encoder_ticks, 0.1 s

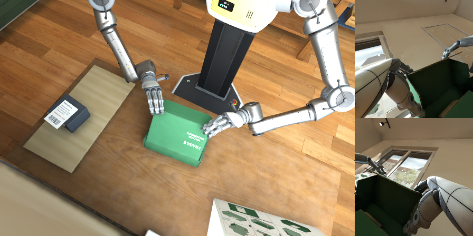R joints 62 52 -113 95 -81 -69 159, 605 -93 148, 72 56 -41, 32 25 91, 90, tips 10 0 135, 25 106 135, 7 106 135, -11 101 131. L joints 27 53 -66 100 -95 -44 147, 589 118 148, 79 -46 -40, -35 20 -91, 98, tips 9 5 135, 25 -109 136, 6 -110 135, -11 -106 132. Torso joints 753. Base. Camera 1013 119 989, -44 -14 -88, -45 89 9
2758,2642,759,3129,1128,1260,3854,90,10,0,135,25,106,135,7,106,135,-11,101,131,2352,2653,1300,3187,963,1549,3720,98,9,5,135,25,-109,136,6,-110,135,-11,-106,132,753,0,0,2048

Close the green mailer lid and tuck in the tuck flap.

2763,2653,757,3138,1129,1267,3856,87,10,0,135,25,103,136,7,105,135,-11,101,131,2352,2652,1300,3186,963,1548,3721,94,9,2,135,25,-110,136,7,-110,136,-11,-106,132,753,0,0,2048
